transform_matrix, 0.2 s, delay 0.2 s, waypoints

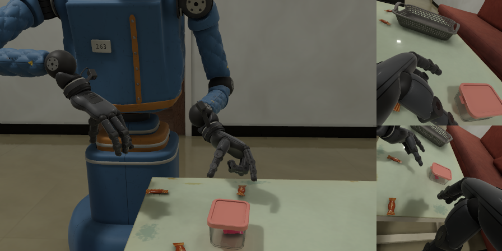R 486 47 172, -9 7 -99, 48 88 2, 96, tips 17 -13 122, 29 102 125, 6 107 125, -18 107 121. L 490 353 91, 79 -11 -61, -7 -99 9, 61, tips 17 6 124, 28 -99 125, 6 -44 74, -13 -40 66. Camera 1277 289 436, -96 -6 -27, -6 100 -1
right matrix: -0.871 0.482 -0.088 0.486 0.478 0.876 0.067 0.047 0.109 0.016 -0.994 0.172; gripper: 0.096; thumb: 0.017 -0.013 0.122; index: 0.029 0.102 0.125; middle: 0.006 0.107 0.125; ring: -0.018 0.107 0.121
left matrix: 0.612 -0.073 0.787 0.490 0.025 -0.993 -0.112 0.353 0.790 0.088 -0.606 0.091; gripper: 0.061; thumb: 0.017 0.006 0.124; index: 0.028 -0.099 0.125; middle: 0.006 -0.044 0.074; ring: -0.013 -0.040 0.066

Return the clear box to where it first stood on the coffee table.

right matrix: -0.871 0.483 -0.088 0.487 0.478 0.876 0.066 0.047 0.109 0.016 -0.994 0.172; index: 0.029 0.105 0.124; middle: 0.006 0.106 0.124
left matrix: 0.608 -0.074 0.790 0.487 0.029 -0.993 -0.115 0.353 0.793 0.093 -0.602 0.096; thumb: 0.017 0.007 0.124; index: 0.029 -0.098 0.125; middle: 0.006 -0.044 0.075; ring: -0.013 -0.041 0.067
